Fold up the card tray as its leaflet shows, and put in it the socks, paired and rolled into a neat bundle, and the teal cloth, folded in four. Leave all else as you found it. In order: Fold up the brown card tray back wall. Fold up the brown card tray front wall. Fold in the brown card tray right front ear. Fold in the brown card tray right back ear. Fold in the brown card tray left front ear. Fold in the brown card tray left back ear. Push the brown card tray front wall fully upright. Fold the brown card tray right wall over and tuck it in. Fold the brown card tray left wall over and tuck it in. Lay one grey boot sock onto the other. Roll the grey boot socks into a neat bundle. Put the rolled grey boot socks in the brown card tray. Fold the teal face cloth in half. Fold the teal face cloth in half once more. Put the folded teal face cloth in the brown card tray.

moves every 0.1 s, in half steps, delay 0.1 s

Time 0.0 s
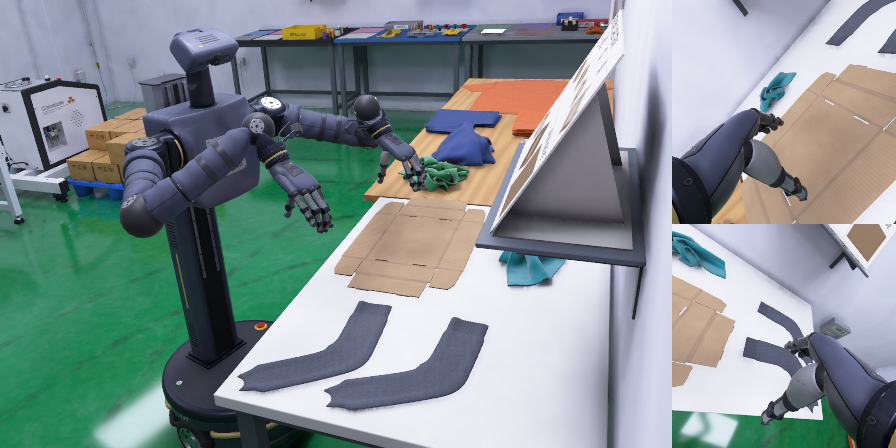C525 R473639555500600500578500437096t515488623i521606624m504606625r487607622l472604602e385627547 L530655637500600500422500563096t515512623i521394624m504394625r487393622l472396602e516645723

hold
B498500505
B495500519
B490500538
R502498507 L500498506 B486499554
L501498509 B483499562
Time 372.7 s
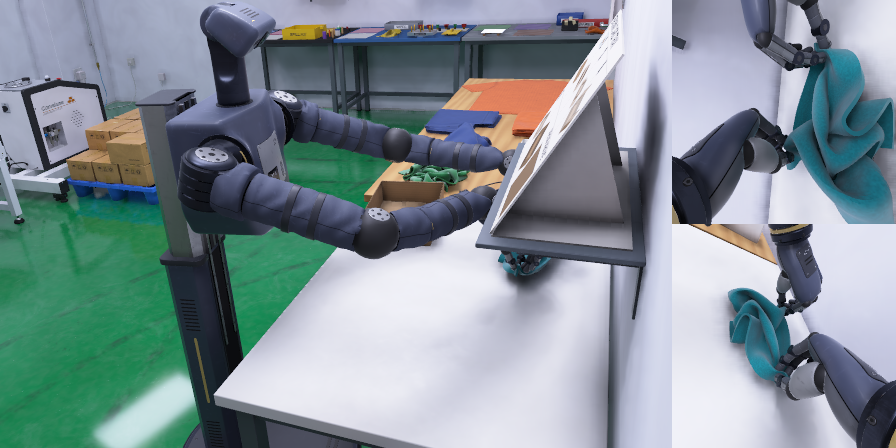C525 R592681563503600501592497540001t516541623i521557625m504557624r487553622l472555609e507624501 L623681589541591504478505597000t515462625i522445627m504455624r487453622l472451609e531630646

R491484495500496500500 L494484498
R495488496 L496490499
L498494499
hold
hold
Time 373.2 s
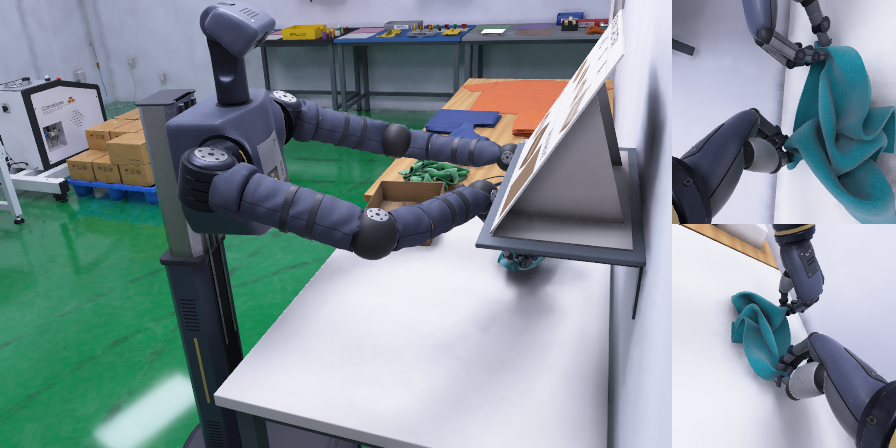C525 R590677562503600501590497543001t516541623i521557625m504557624r487553622l472555609e507623498 L622678589541591504478505597000t515462625i522445627m504455624r487453622l472451609e531628648

R497500501
hold
L498500499
hold
R500500500501500498500
R498500499
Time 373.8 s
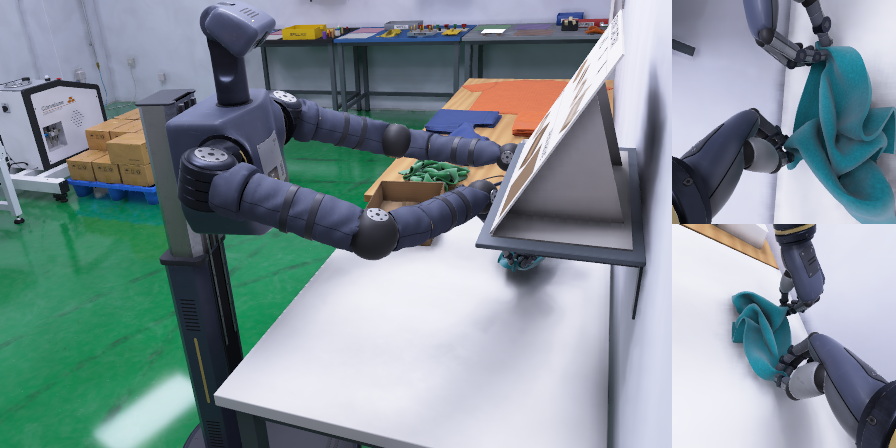C525 R590677562503600501590497543001t516541623i521557625m504557624r487553622l472555609e507623498 L622678589541591504478505597000t515462625i522445627m504455624r487453622l472451609e531628648

R491496495498496499500 L492494497
R483490489499494497500 L481488493
R473482481498492495500e490488458 L471482487498498499500
R464476476498488495500 L463476484496498500500
R462472475495486496500 L459474483496498500500
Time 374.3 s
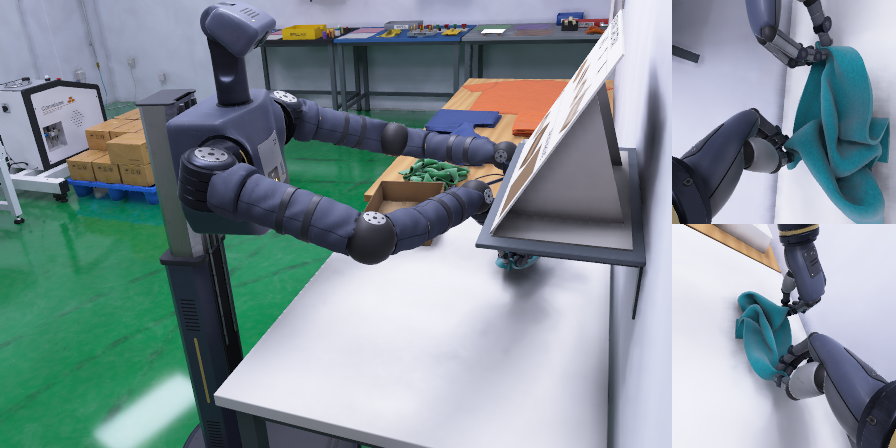C525 R586675559506600500588495547001t516541623i521557625m504557624r487553622l472555609e505622492 L617675587541591503477507597000t515462625i522445627m504455624r487453622l472451609e530628652

R461476477495488496500 L459474483497496501500
R463476478496488494500 L461474484
R464474476498486495500 L463470484498498499500
R467472475497486497500 L464470482496498499500
R467472475495488496500 L464472482496496500500
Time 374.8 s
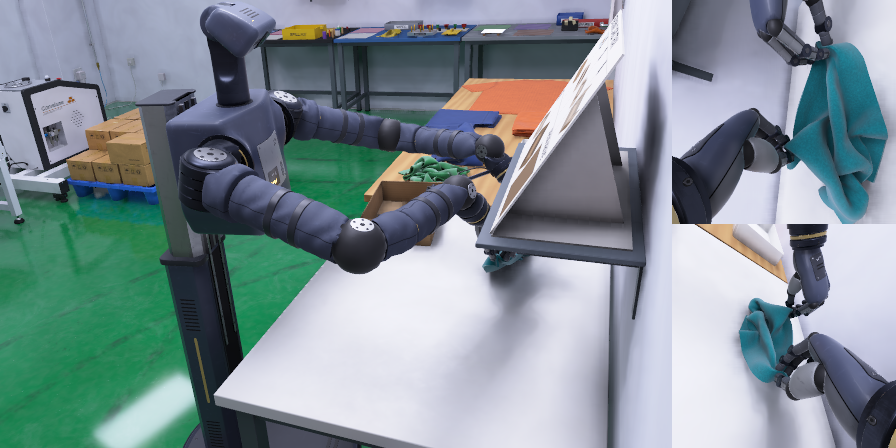C525 R576668552512599497581492558001t516541623i521557625m504557624r487553622l472555609e500619479 L607667582541591502475509596000t515462625i522445627m504455624r487453622l472451609e527627660

R468470478496488494500 L463472484
R468470476496486494500 L463470484497498501500
R470470476495486496500 L465468485497498501500
R470470476495488496500i499495499 L465468485497496501500
R473470475498488495500 L465468485
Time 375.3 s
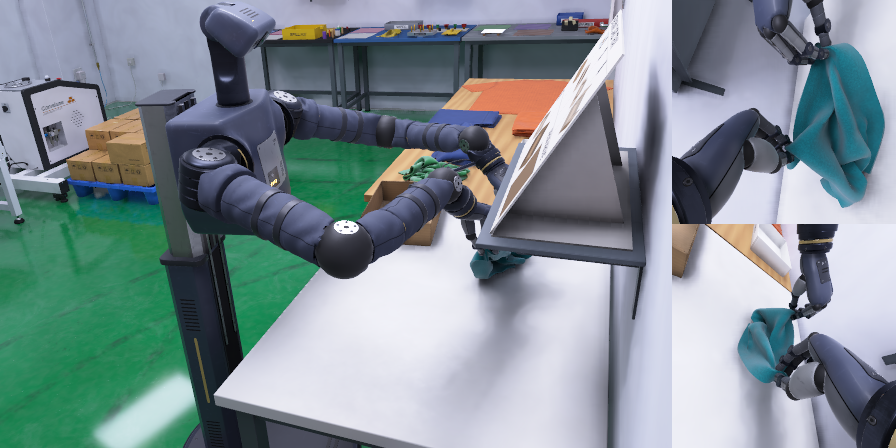C525 R568660546517598495573491568001t516541623i521557625m504557624r487553622l472555609e494615469 L597660578540591501472512595000t515462625i522445627m504455624r487453622l472451609e526626664

R475470476498486495500l500499500 L467468486498498499500e498490510
R475470476495486496500t500506498m500498500r500499500 L468468484496498499500e502486507
R477468475495488496500 L467470486496498500500
R479468475496488494500e476474472 L467468486497496501500
R479468475496486494500i500495498 L467466486497496501500
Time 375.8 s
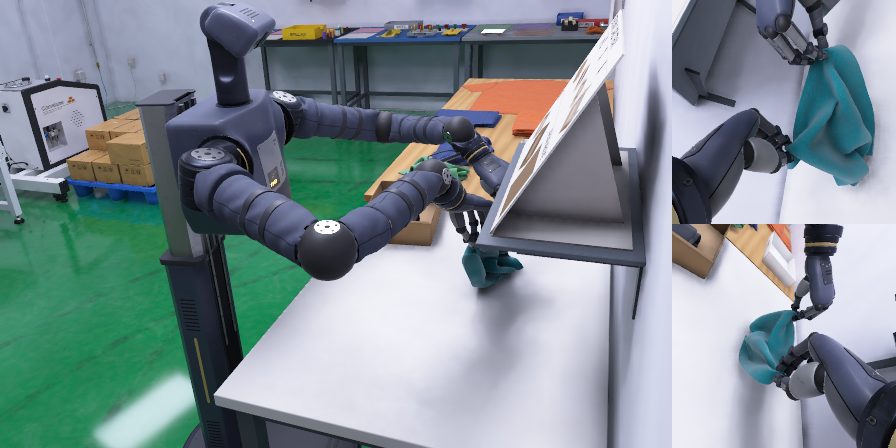C525 R561651539524597493563490577001t516541623i521557625m504556625r487552622l472555609e486609460 L587650574541591499469514594000t515462625i522445627m504455624r487453622l472451609e526623667

R480466473494488493500m500498499l500499500 L469466485496498499500
R482466474494490493500 L469466486494500498500
R483466477494490493500 L469466486494500498500
R483464477493490491500 L471466487494498498500
R484464475493490491500 L471464487494498498500
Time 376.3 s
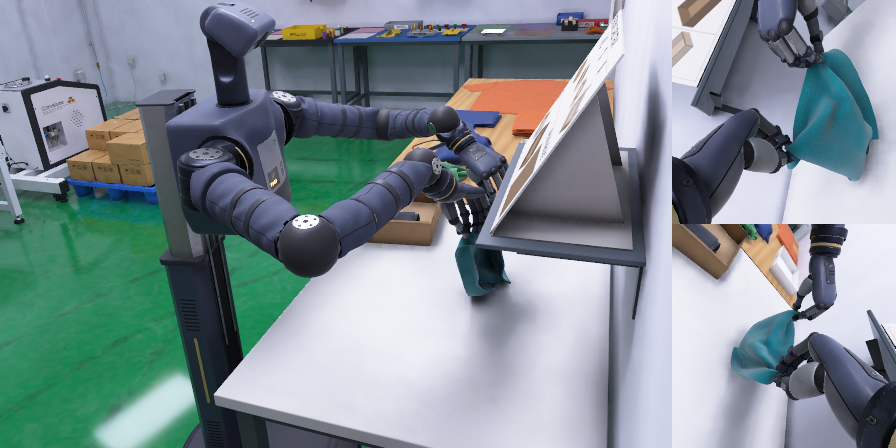C525 R556641532532594490554490584000t517541623i521557625m504556625r487552622l472554609e480604454 L579641570542591496468519593000t515462625i522445627m504455624r487453622l472451609e526622667

R484464475493490491500 L469462486495498496500
R486462476495490492500 L471462487495500496500
R485460477495490492500 L471462487494500498500
R485462477492490493500 L473462488494498498500
R485462477492490493500 L473462488494498498500
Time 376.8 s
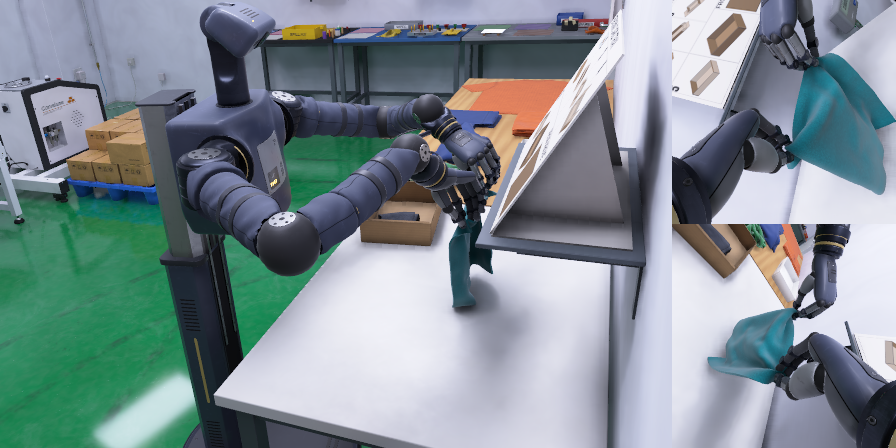C525 R553632526539591488546491588000t517541623i521557625m504556625r487552622l472554609e474601450 L572632567545589492468525591000t515462625i522445627m504455624r487453622l472451609e526620667

R486460476493490491500 L473462488494498498500
R486458476493490491500 L473460488495500496500
R487458476493490491500 L473458488495500496500
R489460479495492492500 L474460488494498498500
R491468484496494494500 L482468491496498499500
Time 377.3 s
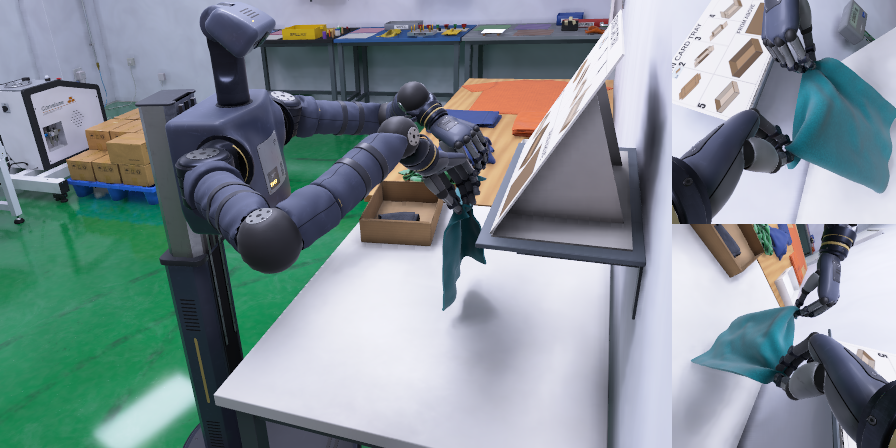C525 R549620519549586486536494593000t517541623i521557625m504556625r487552622l472554609e467597446 L564620563547587487467531589000t514462625i522445627m504455624r487453622l472451609e529617664

R494476487495494496500 L487478495
R496486492e492486497 L492488497498500499500
Re496490499
hold
hold
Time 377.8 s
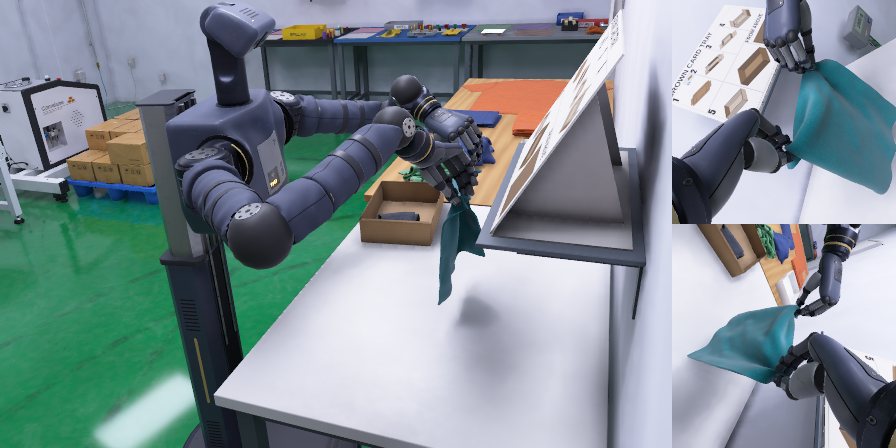C525 R548617517551585486534496594000t517541623i521557625m504556625r487552622l472554609e465595445 L562617562548587486467532589000t514461625i522445627m504455624r487453622l472451609e529616663

R500500500501500498500
hold
R500500500
hold
hold
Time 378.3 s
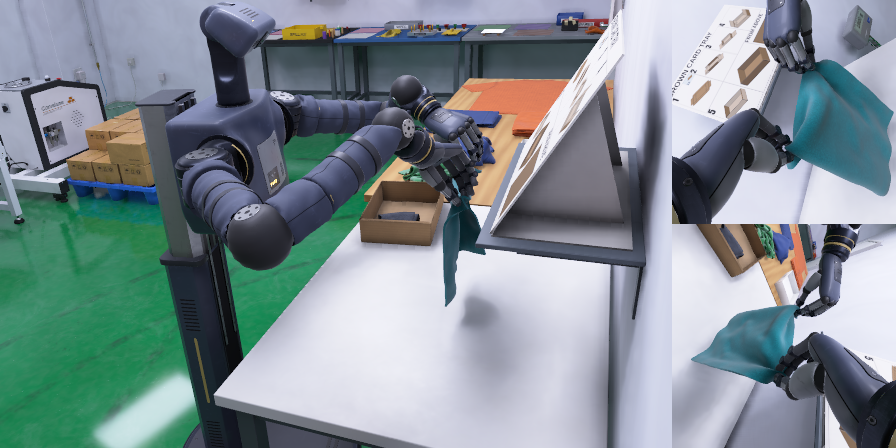C525 R548617517551585486534495594000t517541623i521557625m504556625r487552622l472554609e465595445 L562617562548587486467532589000t514461625i522445627m504455624r487453622l472451609e529616663

hold
hold
hold
hold
hold
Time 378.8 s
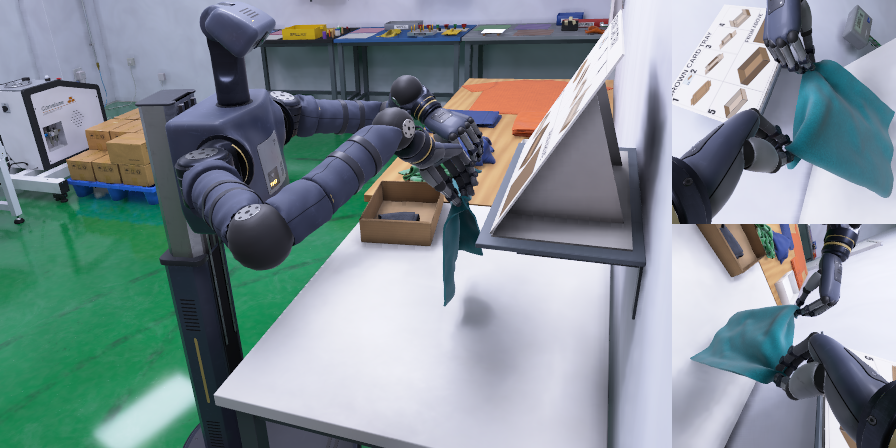C525 R549617517551585486534495594000t517541623i521557625m504556625r487552622l472554609e465595445 L562617562548587486467532589000t514461625i522445627m504455624r487453622l472451609e529616663

hold
hold
hold
hold
hold
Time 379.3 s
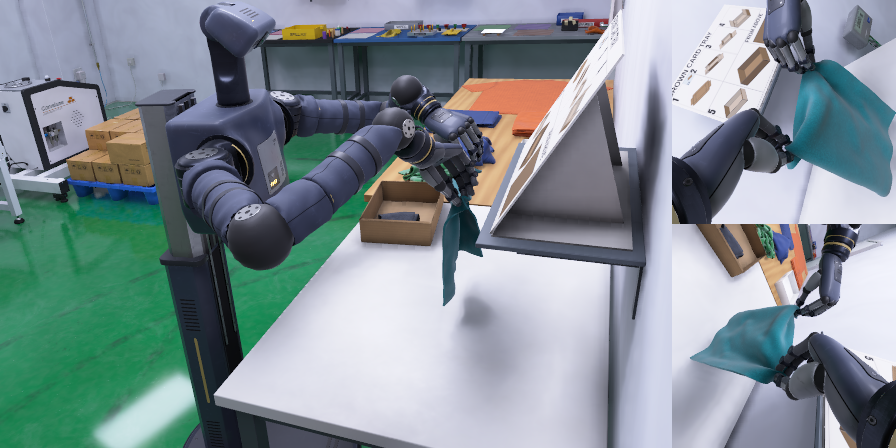C525 R549617517551585486534495594000t517541623i521557625m504556625r487552622l472554609e465595445 L562617562548587486467532589000t514461625i522445627m504455624r487453622l472451609e529616663

hold
hold
hold
hold
hold
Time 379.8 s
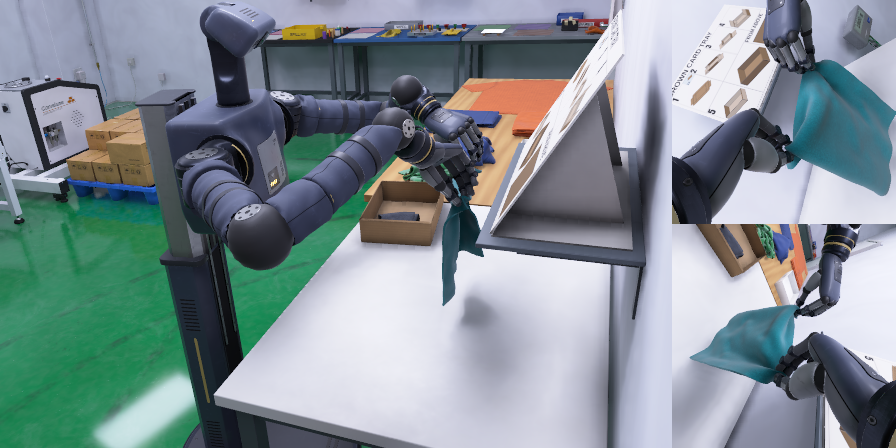C525 R549617517551585486534495594000t517541623i521557625m504556625r487552622l472554609e465595445 L562617562548587486467532589000t514461625i522445627m504455624r487453622l472451609e529616663

hold
hold
hold
hold
hold
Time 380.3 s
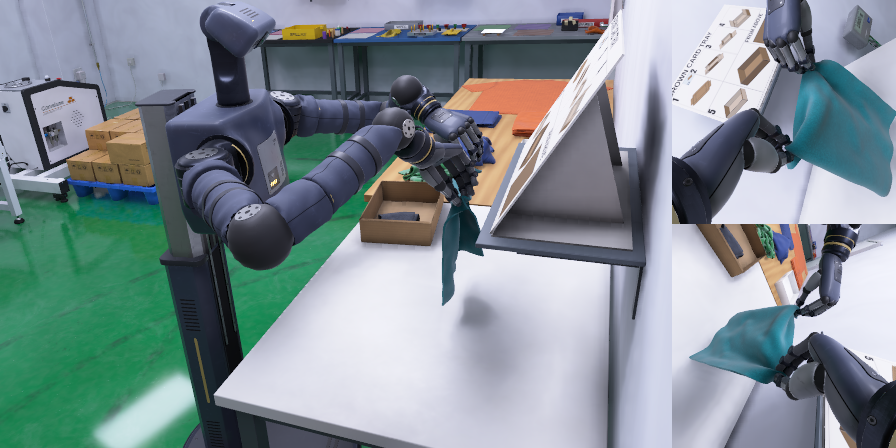C525 R549617517551585486534495594000t517541623i521557625m504556625r487552622l472554609e465595445 L562617562548587486467532589000t514461625i522445627m504455624r487453622l472451609e529616663

hold
hold
hold
hold
hold
hold
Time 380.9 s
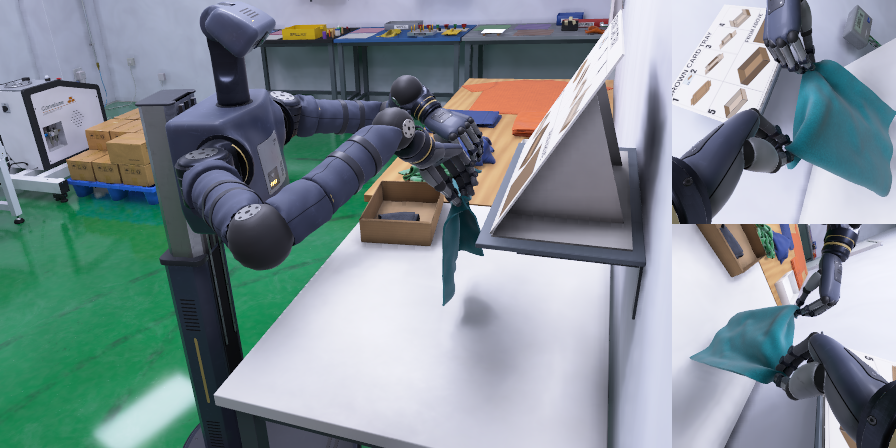C525 R549617517551585486534495594000t517541623i521557625m504556625r487552622l472554609e465595445 L562617562548587486467532589000t514461625i522445627m504455624r487453622l472451609e529616663

hold
hold
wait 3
R505508498 L505508498500498500500
R512516496 L510518495
R515526495 L515530495497496501500
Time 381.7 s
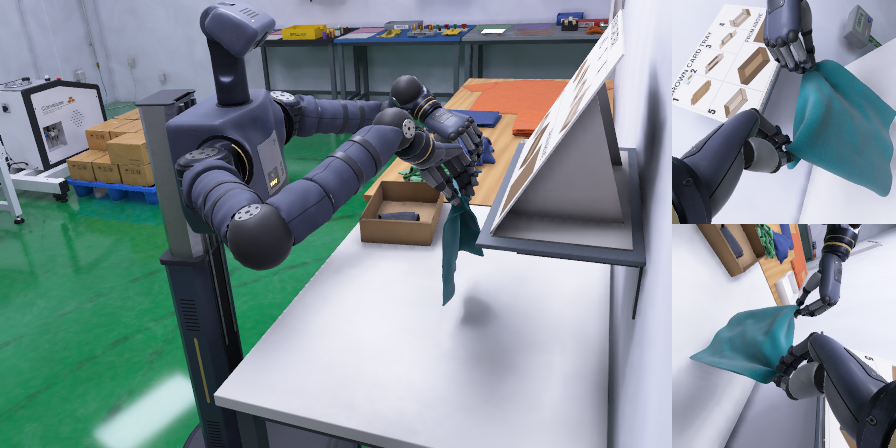C525 R549617517552585486534495594000t517541623i521557625m504556625r487552622l472554609e465595445 L563618562548587487467532589000t514461625i522445627m504455624r487453622l472451609e529616663

R517532495 L515538493496492500500
R512534496 L511540493496492500500
R508532496 L508538496496494500500
R503530497499500502500 L503534497496494500500
R498528499501500503500 L501534498497492501500e494520500
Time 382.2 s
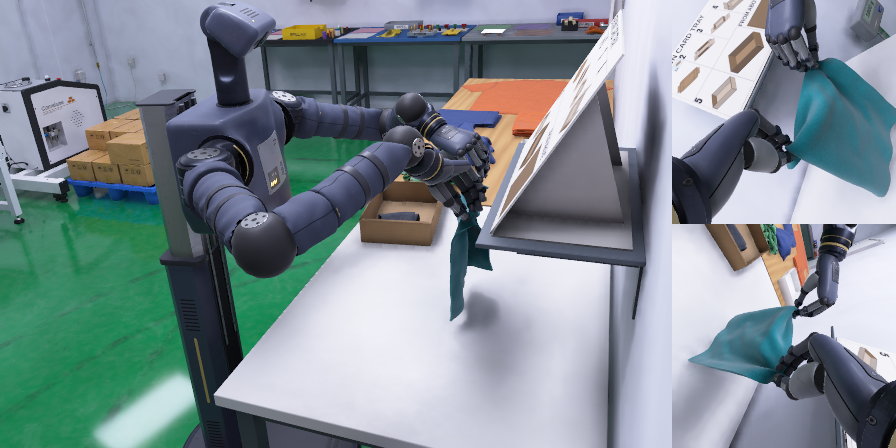C525 R552625516551585486534495594000t517541623i521557625m504556625r487552622l472554609e466599445 L566627560548587486462535585000t514461625i522445627m504455624r487453622l472451609e528622662

R489528502502500505500 L498534499497492503500e494516500
R481526506502500507500 L496532500498494506500
R474524507501500509500 L487530501500494506500
R469524508503500510500 L479526505499494508500
R469524508503500510500 L472526507499494508500
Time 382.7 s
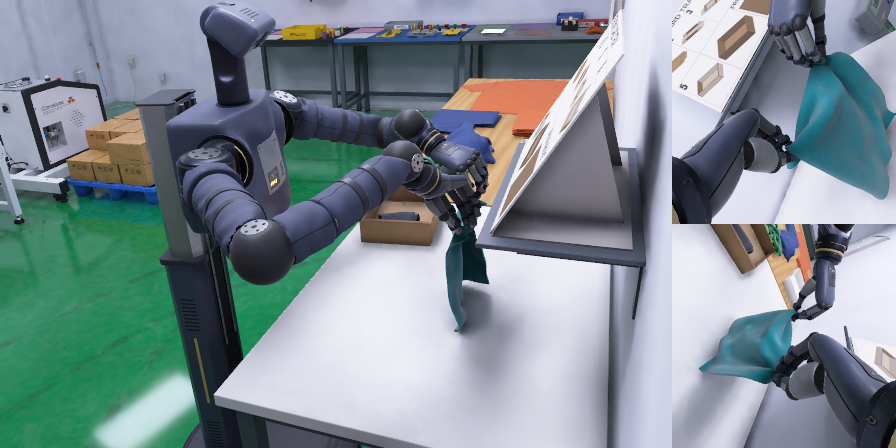C525 R549633517547587487534496594000t517541623i521557625m504556624r487552622l472554609e464601445 L565636560546588488455535582000t514461625i522445627m504455624r487453622l472451609e526627663

R470524506503500510500 L467526509501496509500
R472524507501500509500 L467526509500496511500
R474524507502500507500 L471526509500496511500
R476522508504500508500 L474526507503498510500
R476522506503500510500 L474526507503498510500
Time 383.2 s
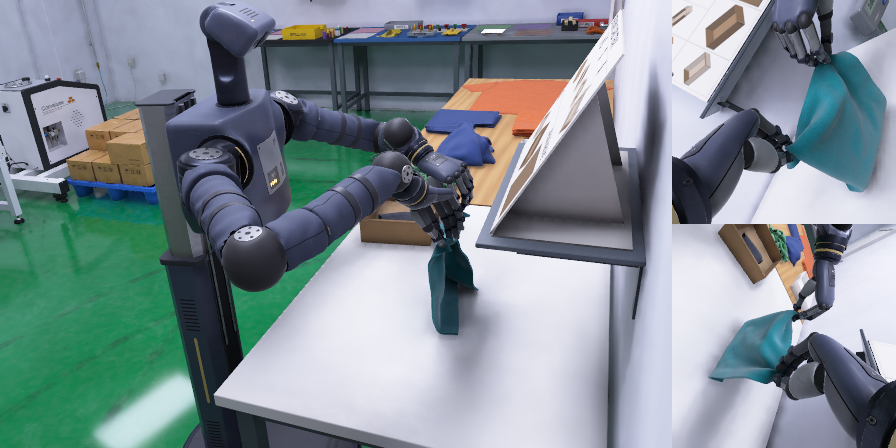C525 R540640519539591489534496594000t517541623i521557625m504556624r487552622l472554609e461604443 L556644563537592489448530580000t514461625i522445627m504455624r487453622l472451609e523632664

R474524507503500510500 L474524507503498510500
R474524507501500509500 L474526507503500510500
R474524507501500509500 L473526509503500510500
R474522507503500510500 L471524509503500510500
R476522508504500508500e492498497 L472524507503498510500
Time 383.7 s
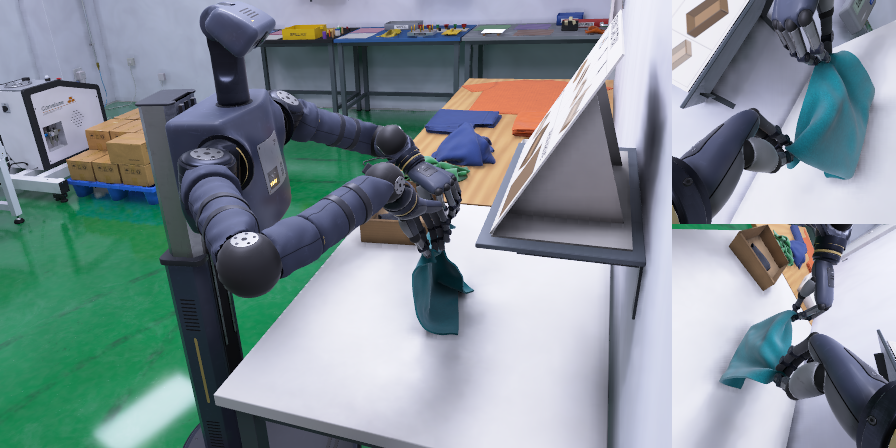C525 R533647521531595491535497594000t517541623i521557625m504556624r487552622l472554609e459606443 L548651565529595492445524580000t514461625i522445627m504455624r487453622l472451609e521634666

R475524506502500507500 L472526507503498510500
R475522506502500507500 L472524507503500510500
R474522507503500510500 L473524509502500511500
R473522509503500510500 L473526509502498511500
R473524509503500510500 L473524509503498510500e493504508
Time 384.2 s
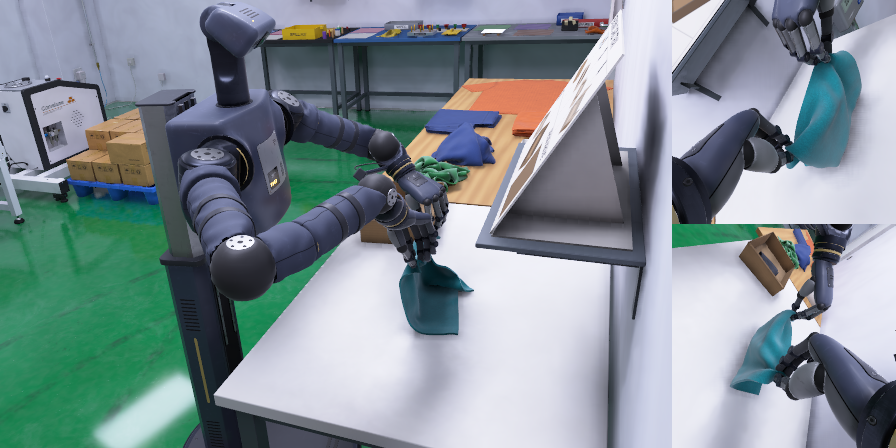C525 R526653523524597494535498594000t517541623i521557625m504556624r487552622l472554609e457606442 L541658567520598494442517580000t514461625i522445627m504455624r487453622l472451609e519637667

R476522508502500507500 L471524509503500510500e493502508
R474522507502500507500 L471524509503500510500e493506508
R474522507503500510500 L472524507503500510500
R474522507503500510500 L471522509503498510500
R474522507501500509500 L471522509503498510500
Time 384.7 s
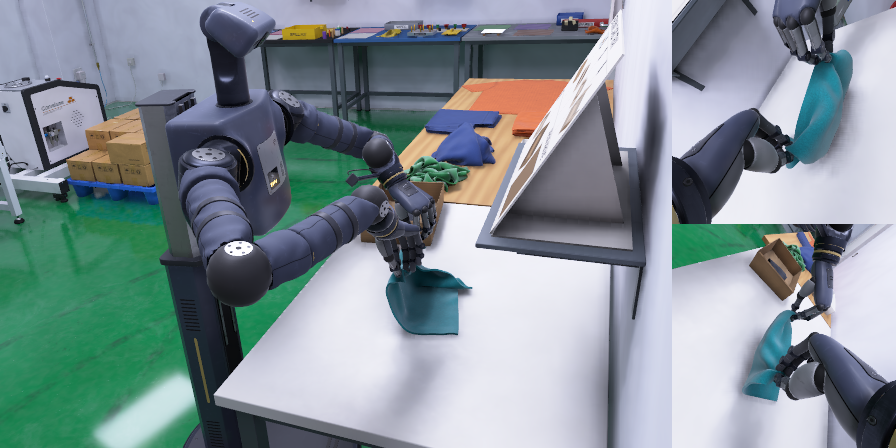C525 R519659525517598496535498594000t517541623i521557625m504556624r487552622l472554609e456608442 L534664569513599497441510580000t514462625i522445627m504455624r487453622l472451609e517638669

R474520507502500507500 L471522509503500510500
R478516507502500507500 L476518506502500507500
R485512505502500505500 L483514506502500505500
R492506504 L492506504501500503500
R497502501
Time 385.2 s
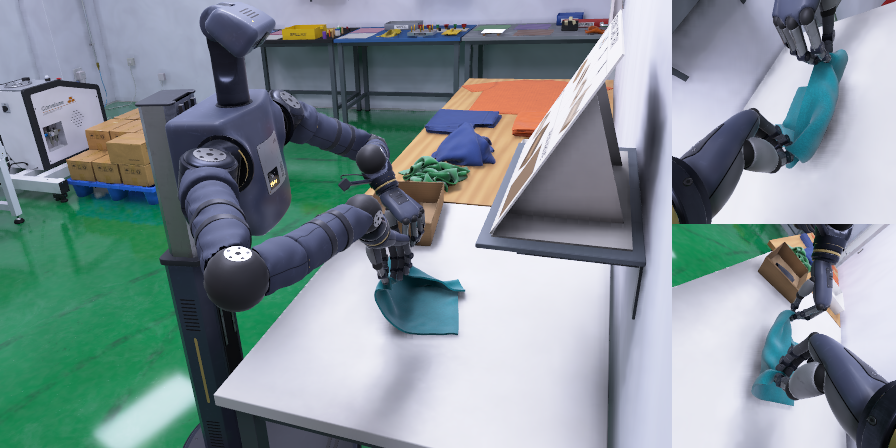C525 R513664527510599498535499594000t517541623i521557625m504556624r487552622l472554609e454610442 L526669572505600499440504580000t514462625i522445627m504455624r487453622l472451609e515641670

L500500500
hold
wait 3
R498500499
R493506502499500502500 L495504502501500503500
R488512504500500504500 L488508504500502504500
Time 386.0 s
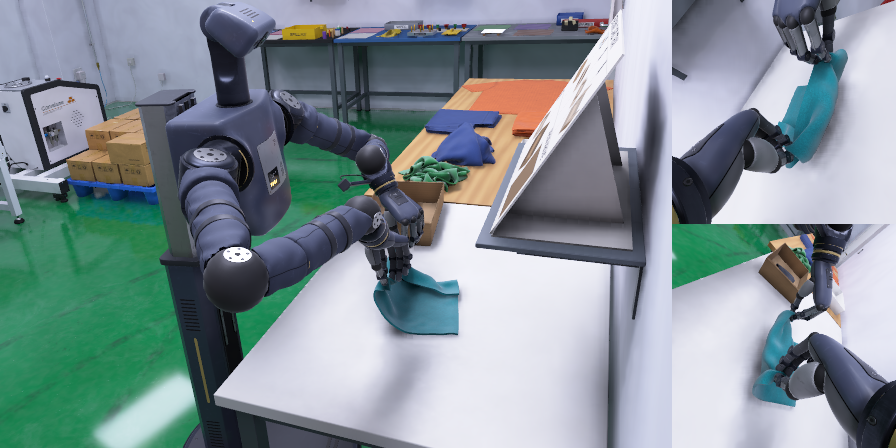C525 R513664527510599498535499594000t517541623i521557625m504556624r487552622l472554609e454610442 L526669571505600499439504580000t514462625i522445627m504455624r487453622l472451609e515641670

R481518506502500507500 L483514506502504507500
R474524507503500510500 L478518507503506510500
R471526509503500510500 L476520506503506510500
R471526509503500510500 L475522506503506510500
R472528507502500511500 L474520507502506511500
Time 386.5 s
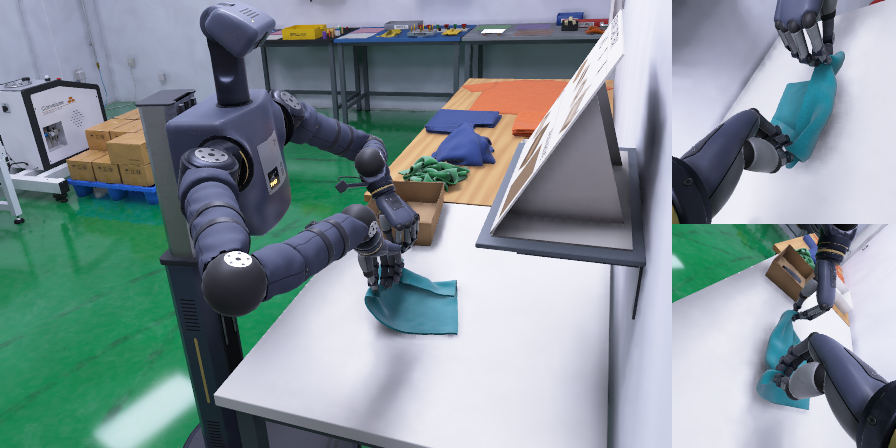C525 R507670529503600499535499594000t517541623i521557625m504555624r487552622l472554609e453613442 L521674573498600501443498582000t514462625i522445627m504455624r487453622l472451609e513642672

R472526507502500511500 L476520508502506511500
R471526509503500510500 L476520506503506510500
R471526509503500510500 L475520506503506510500
R472526507504500512500 L475520506501508509500
R472524507504500512500 L476520506501508509500
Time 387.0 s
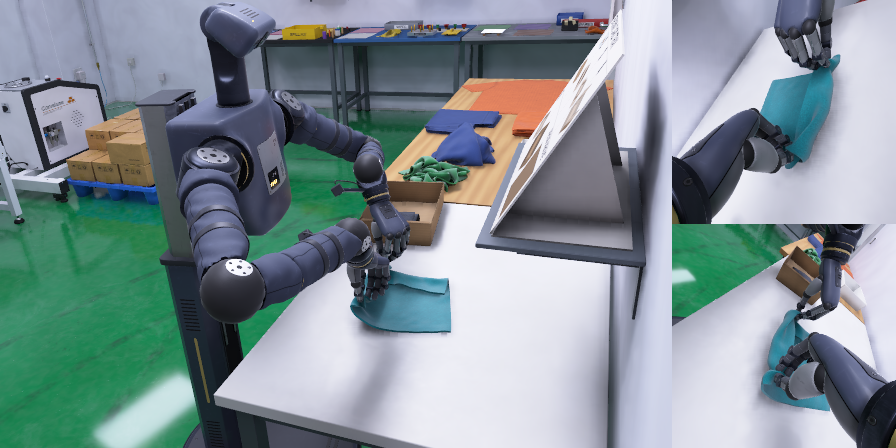C525 R498677531493600502535501594000t517541623i521557625m504555624r487552622l472554609e452616442 L514679575488599504448491585000t514462625i522445627m504455624r487453622l472451609e510643674

R476520506503500510500 L479516505501504509500
R483516505 L483510505502504507500
R491508501501500503500
hold
R500500500
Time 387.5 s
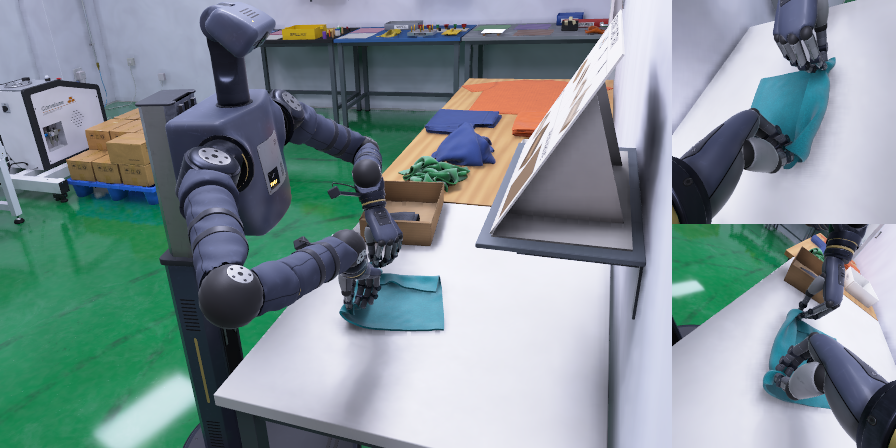C525 R494681533487599504535501594000t517541623i521557625m504555624r487552622l472554609e451617442 L509682576483598505452487587000t514462625i522445627m504455624r487453622l472451609e509643675

hold
L500500500t502486495
Rt499501499i500499499m500502500r500503500l500504501 Lt502492497i499506498m500495501r500495501l499495501
Rt498492501i500505500m500508501r500509500l499509501 Lt501503498i499496499m499486501r500486501l499489501
Rt498486501i500510500m500511501r500513500l500511500 Lt501511499i499487500m499482501r500483501l500484500
Rt499487502m500509501r500509500l501512499 Lt501512500i499487499m500486500r501489499
Rr500507500l501508500 Li500491499m501489501r500492499l501491499
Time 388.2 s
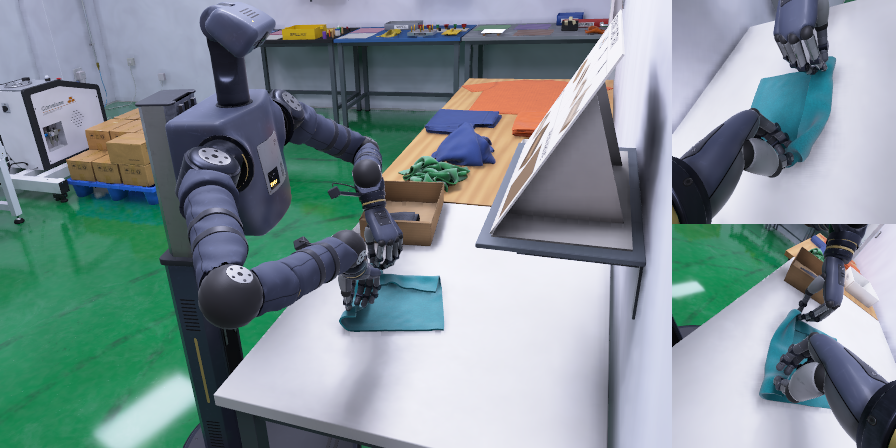C525 R494681533487599504535501594013t515534624i521562625m504562625r487561622l472562610e451617442 L509682576483598505452487587008t515465624i521441626m503443625r487441623l472440610e509643675

Li500497499l501494500
Rt500499500 Lt500501500m500497501l500496500
Li500501500
hold
hold
R505496498498504499500t500492500i500508500m500508500r500508500l500508500 L504496500t500508500i500492500m500492500r500491500l500492500
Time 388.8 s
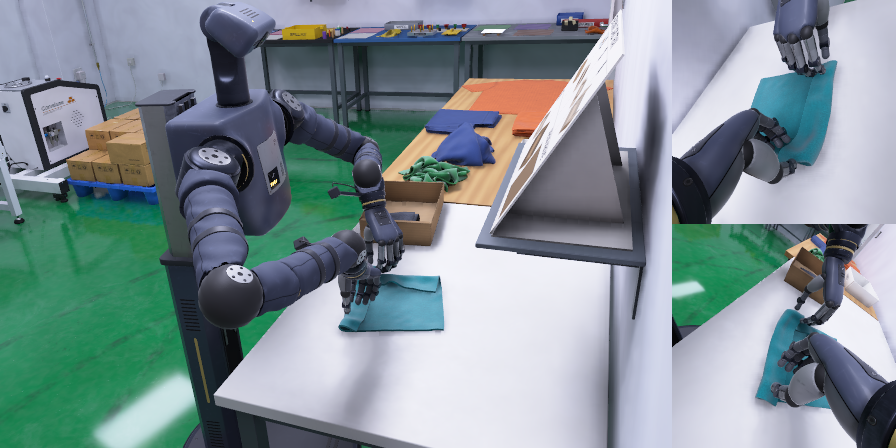C525 R494681533487599504535501594026t515526625i521567625m504567625r487568622l472570610e451617442 L509682576483598505452487587026t515474624i521433625m504432626r487433622l472430609e509643675

R512490496499510497500 L511490498501504498500t500516500i500483500m500484500r501488500l500484500
R517486494499518497500 L518484496501506496500t500517500i500483500m500484500r500483500l501485500
R522484493499522497500 L523482496501508496500m500489500r500488500l501492500
R524482492500524496500r500501500e494490498 L522482498501508496500m500495499l501497500
R526484493500524496500e495490496 L522482498501508496500l500498500
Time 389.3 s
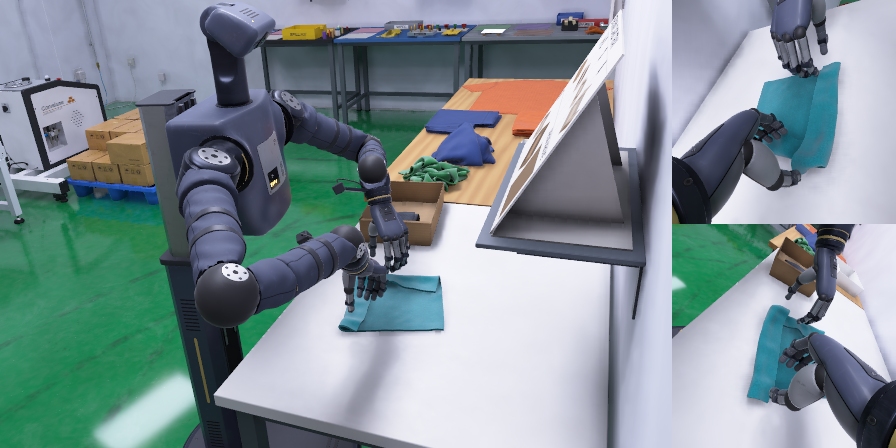C525 R498678531490599505548501588041t515519625i521575625m504575626r487575622l472577610e450616442 L514679575486599507456488589062t515492624i521415626m504415626r487414622l473413610e511642674

R525490494500524496500e497494497 L523486496501510496500
R525494494498524495500 L523490496501510498500
R526498493497524497500 L523496496501508498500
R525500494499524497500 L521498495501508496500
R525502496499524497500 L521500495501510496500
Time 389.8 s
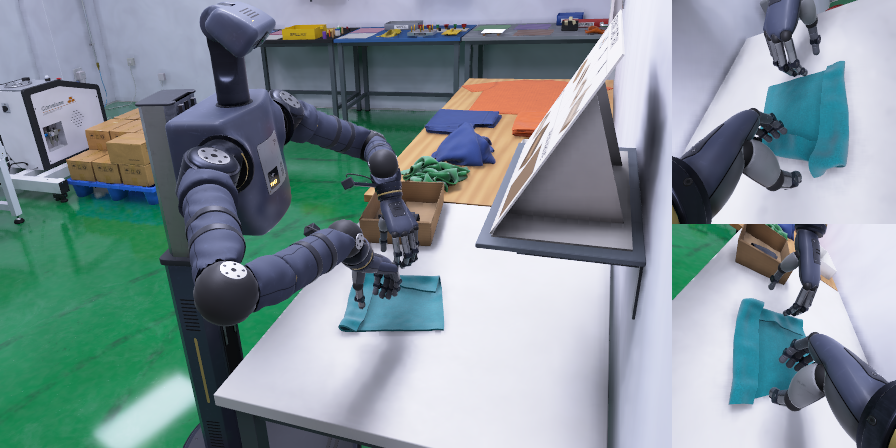C525 R505676529494600505566500575042t515518625i521575625m504575626r487576622l472578610e450615442 L520676574489599509463488592064t515493624i521414626m504413625r487413622l473411609e515639672

R527502497499524497500 L521500495501512498500
R529502496496524499500 L521500495501510498500
R529502496496524499500 L521502495501510498500
R529502498499524497500 L519502494501510498500
R529504498499526497500 L519502494501510496500
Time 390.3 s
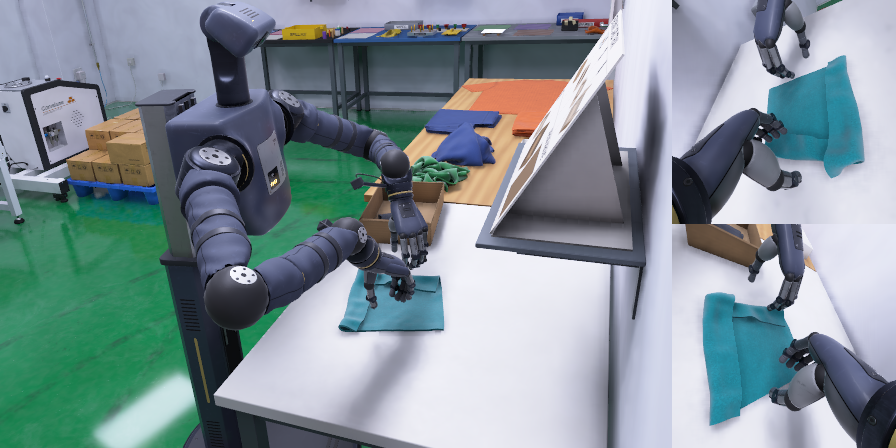C525 R513677528497600504582500558042t515518625i521575625m504575626r487576622l472578610e453618443 L526677573492599511472488595064t515493624i521414626m504413625r487413622l473411609e517637670

R529504498496524499500 L519502494501510496500
R529504498496524499500 L521504495503510499500
R528506500499524497500 L519504494503510499500e512490491
R526506499499524497500 L517502494501512498500
R526506499497524497500 L517502495501512498500
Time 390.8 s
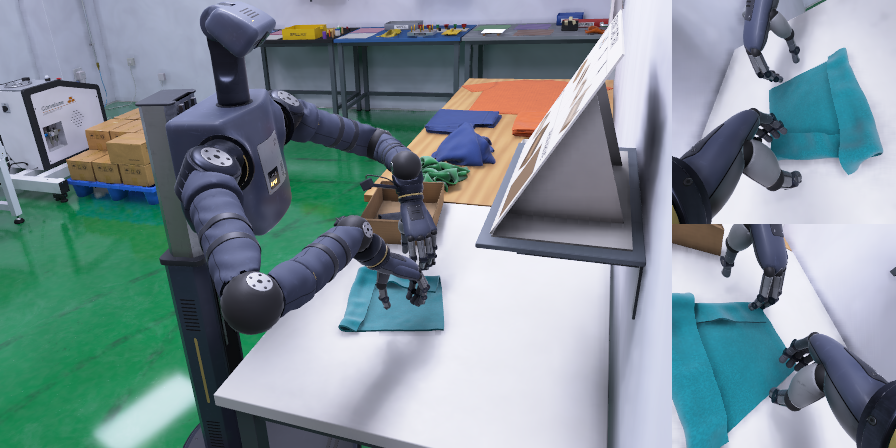C525 R521678528499600503593499538042t515518625i521575625m504575626r487576622l472578610e458623446 L531677571495599513482486597064t515493624i521414626m504413625r487413622l473411609e520636667

R526506499496524499500 L517504495501510498500
R523508500496524499500 L517506495501510498500
R523508500499524497500 L517506495501510498500
R524508498499524497500e524514517 L517510495501508498500
R522510498498524499500e525512518 L516516497501506498500
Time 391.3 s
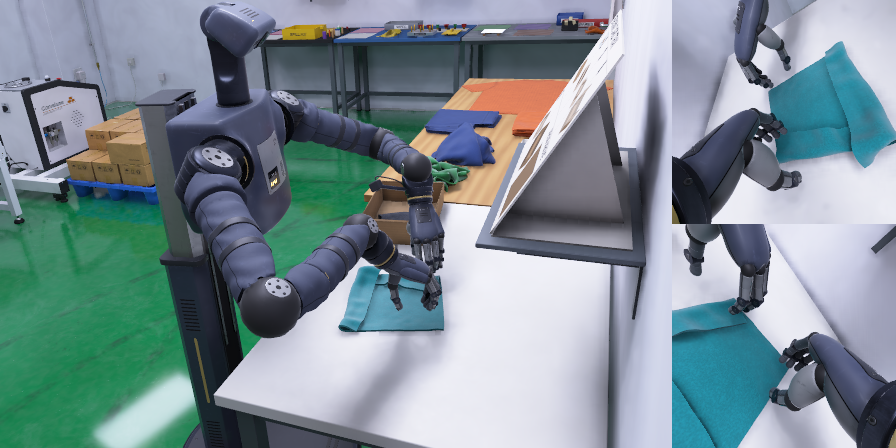C525 R528680527502600501599498513042t515518625i521575625m504575626r487576622l472578610e465629451 L536679570499599514492486599064t515493624i521414626m504413625r487413622l473411609e522635665

R522516498498524499500 L514524497500506500500
R522522498498524499500 L512528496
R520530499498524499500 L507530498500504500500
R515534499501524498500 L504528500
R506536500 L503522499
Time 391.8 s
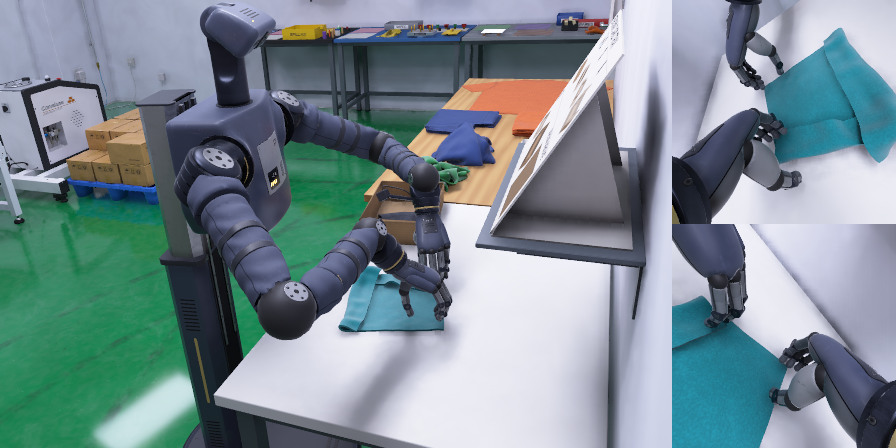C525 R533686526502600500600498493042t515518625i521575625m504575626r487576622l472578610e469633456 L539686569499599514496486599064t515493624i521414626m504413625r487413622l473411609e521637663

R500530500500506500500 L500516500
R498518499
R500506500
Li500499500
L500502500
Rm500501500 Lm500500501
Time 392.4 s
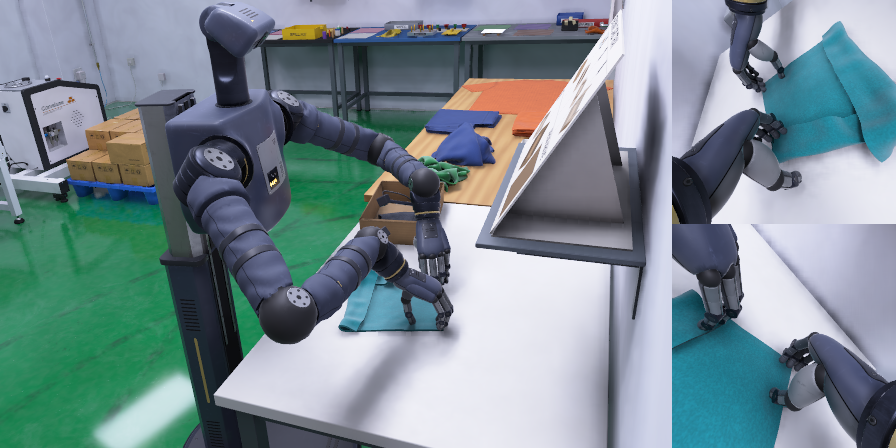C525 R534691526502600500599498488042t515518624i521575625m504575625r487576622l472578610e469637458 L539688569499599514496486599064t515493624i521414625m504413625r487413622l473411609e520638663

hold
Ri500501501 L501502503
L502502507
L502504511
L504504518
L506502524
Rm501500500 L506502525m500502500
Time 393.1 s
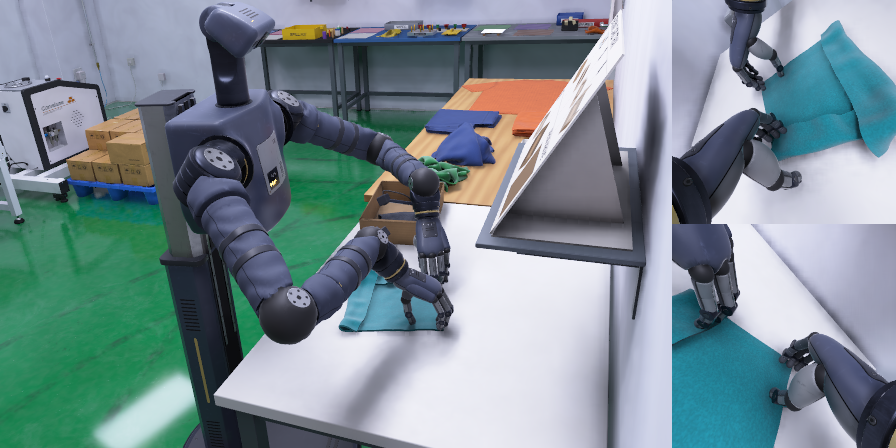C525 R534691526502600500599498488042t515519624i521575626m504575625r487576622l472578610e469637458 L539688571499599514496486599065t515493624i521413625m504412626r487413622l473411609e520638665

Rt501499500 L506504525m500503499
Ri500501499 L506504525
L506502524i500502500
L506502524
Rm499501500 L504502525i500503500
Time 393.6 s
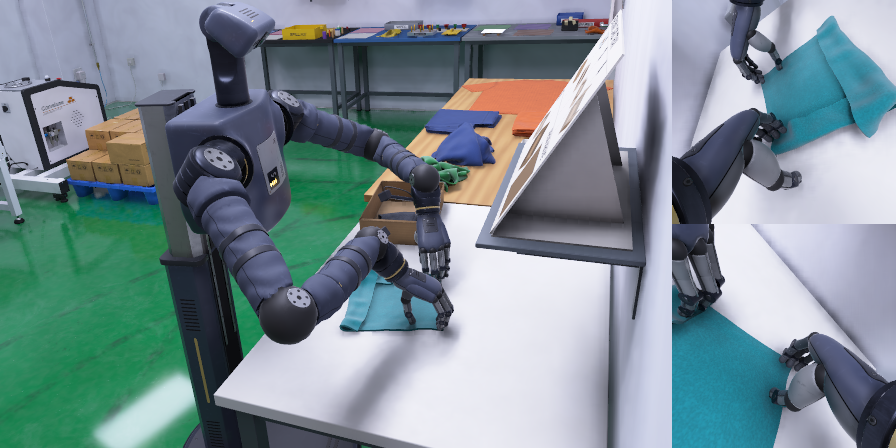C525 R534691527502600500599498488042t515518624i521576625m505575625r487576622l472578610e469637458 L541688578499599514496486599065t515493624i521412625m504414625r487413622l473411609e517636671

L504502525
L506502524i500503500
L506502524
Ri500499500 L504502523m500501501
L504502523
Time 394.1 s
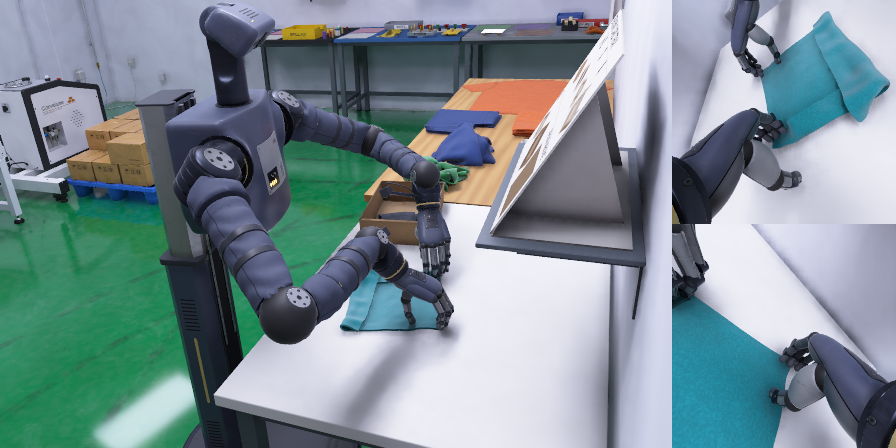C525 R534691527502600500599498488043t515518624i521576625m504576625r487576622l472578610e469637458 L542689584499599514496486599064t515493624i521414625m504414625r487413622l473411609e515635676

L505502521
Rm500499500 L504502518
Ri500500501 L502502511
hold
hold
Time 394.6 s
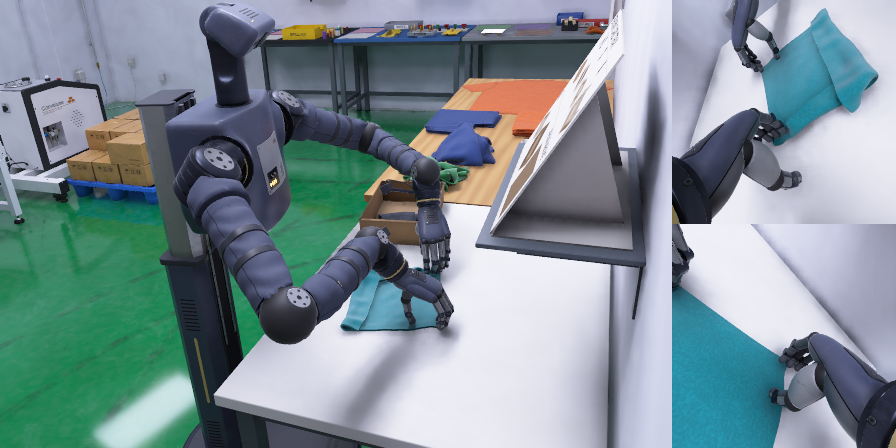C525 R534691527502600500599498488042t515518624i521575625m504575625r487576622l472578610e469637458 L542688588499599514496486599064t515493624i521414625m504413626r487413622l473411609e513634678

hold
Ri499501500 L502500507m500502499
Rt500499500 L503494514
L506486519
L506480519
L503478516498494499500i500499500m500499500
